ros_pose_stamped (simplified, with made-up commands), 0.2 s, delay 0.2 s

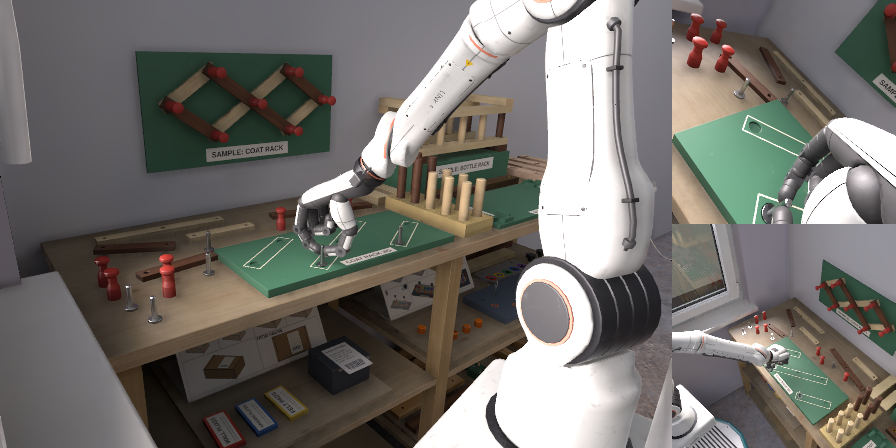R 577 -149 36, 3 0 -100, 99 12 3, 0, tips 24 51 154, 27 78 157, 9 63 92, -15 60 81, -31 59 74. Base. Camera -38 579 444, 59 -74 -34, -77 -63 3
pose: {position: {x: 0.5773, y: -0.1492, z: 0.0365}, orientation: {x: 0.662, y: 0.749, z: 0.012, w: 0.011}}
gripper: {position: 0.0000}
thumb: {thumb_x: 0.0244, thumb_y: 0.0511, thumb_z: 0.1544}
index: {index_x: 0.0267, index_y: 0.0776, index_z: 0.1565}
middle: {middle_x: 0.0092, middle_y: 0.0629, middle_z: 0.0918}
ring: {ring_x: -0.0146, ring_y: 0.0601, ring_z: 0.0813}
little: {little_x: -0.0309, little_y: 0.0588, little_z: 0.0736}
base: {forward: 0.0000, left: 0.0000, turn_left: 0.000}

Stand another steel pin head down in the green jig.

pose: {position: {x: 0.5780, y: -0.1493, z: 0.0348}, orientation: {x: 0.662, y: 0.749, z: 0.012, w: 0.012}}
thumb: {thumb_x: 0.0253, thumb_y: 0.0544, thumb_z: 0.1525}
index: {index_x: 0.0273, index_y: 0.0738, index_z: 0.1546}
middle: {middle_x: 0.0092, middle_y: 0.0629, middle_z: 0.0917}
ring: {ring_x: -0.0149, ring_y: 0.0605, ring_z: 0.0810}
little: {little_x: -0.0303, little_y: 0.0587, little_z: 0.0735}
